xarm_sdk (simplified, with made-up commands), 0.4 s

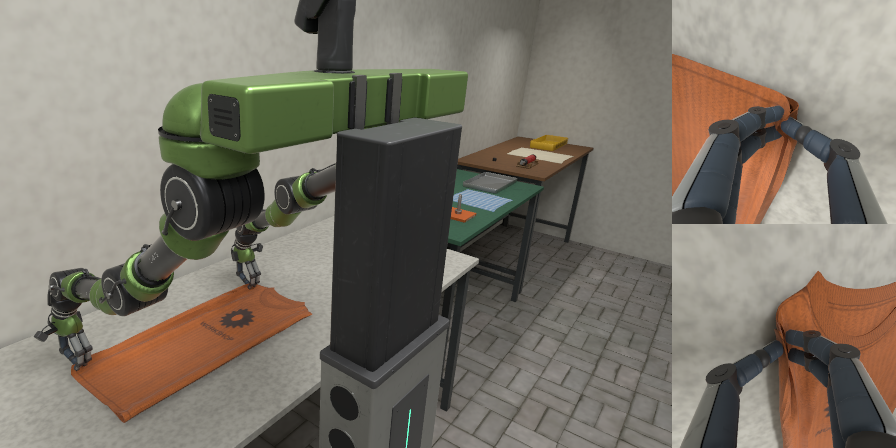R 697 -352 826, -26 -1 -97, -96 -3 26, 1, tips 0 -9 142, 12 9 145, -12 10 145. L 684 252 827, -29 -1 -96, 93 23 -29, 0, tips 0 5 141, 12 -8 144, -12 -7 144. Base. Camera -518 651 1670, 59 -72 -36, -76 -65 3
right.set_servo_cartesian([697.5, -351.9, 825.7, 164.9, -0.1, -88.4])
right.set_gripper_position(8)
right.move_thumb(0.0, -8.5, 142.1)
right.move_index(11.5, 9.3, 144.6)
right.move_middle(-11.5, 10.2, 144.7)
left.set_servo_cartesian([684.0, 252.3, 826.6, -163.3, -3.5, 103.0])
left.set_gripper_position(0)
left.move_thumb(0.0, 5.3, 140.7)
left.move_index(11.5, -8.1, 144.3)
left.move_middle(-11.5, -7.2, 143.6)
base.move(0.0, 0.0, 0.0)

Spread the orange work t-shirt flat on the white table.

right.set_servo_cartesian([698.3, -351.1, 824.6, 164.8, -0.1, -88.4])
right.set_gripper_position(0)
right.move_thumb(0.0, 16.0, 127.3)
right.move_index(11.5, -11.1, 134.2)
right.move_middle(-11.5, -11.6, 133.7)
left.set_servo_cartesian([686.1, 252.8, 824.3, -163.2, -3.5, 103.0])
left.move_thumb(0.0, -16.0, 127.1)
left.move_index(11.5, 11.2, 134.0)
left.move_middle(-11.5, 11.4, 133.9)
base.move(-0.7, 0.0, 0.0)
